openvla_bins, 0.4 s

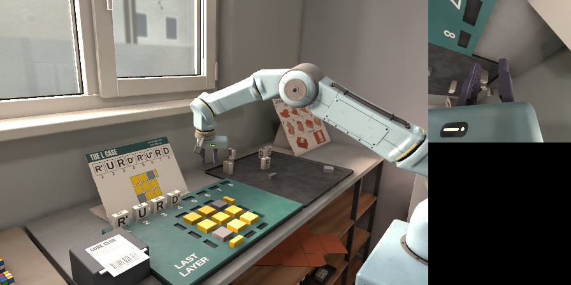R -32 62 1057, -2 90 44, -100 -1 -2, 29. Camera 445, 1 -96 -26

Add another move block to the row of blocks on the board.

168 115 196 128 50 105 102
